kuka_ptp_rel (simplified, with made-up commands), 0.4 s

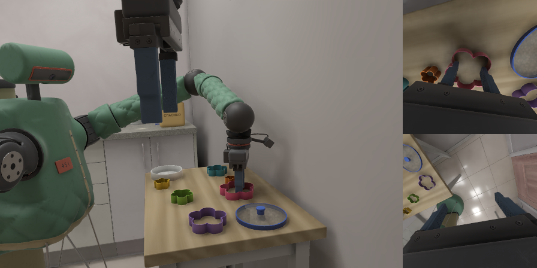R joints -5 115 26 106 -60 101 -154, 584 -541 295, 0 0 -100, 0 -100 0, 110. L joints 113 17 -108 100 110 -76 66, 715 -107 22, -1 0 -100, -19 -98 0, 50. Torso joints 454. Camera 648 -875 316, -5 98 -17, 100 4 -5

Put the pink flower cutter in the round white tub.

R: PTP_REL {A1 0.03, A2 0.09, A3 0.06, A4 -0.09, A5 0.09, A6 0.08, A7 -0.02}
L: PTP_REL {A1 2.61, A2 1.28, A3 0.74, A4 1.46, A5 2.23, A6 -1.25, A7 -0.32}
L: GRIP(50.7)
SET_torso({t1 -1.4})
